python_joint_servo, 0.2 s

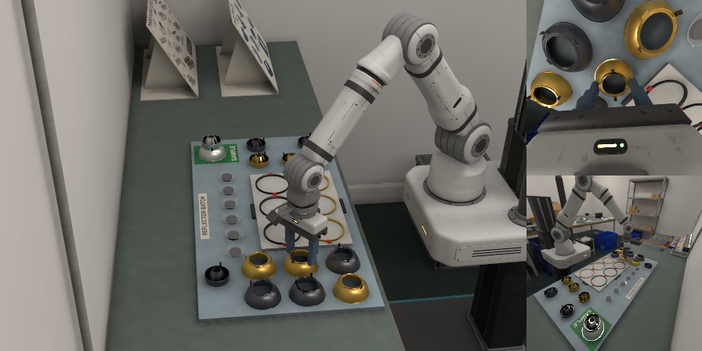R joints -29 31 105 0 44 -10, 516 250 51, 0 0 -100, 63 -78 0, 57. Torso joints 420. Base. Camera 772 1612 1166, -10 -83 -54, -99 12 0
arm.servo_j([-0.501, 0.536, 1.837, -0.001, 0.772, -0.178])
arm.gripper.move(0.057)
torso.move(0.420)
base.move(0.000, 0.000, 0.000)

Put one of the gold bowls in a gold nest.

arm.servo_j([-0.497, 0.516, 1.846, -0.001, 0.783, -0.217])
arm.gripper.move(0.053)
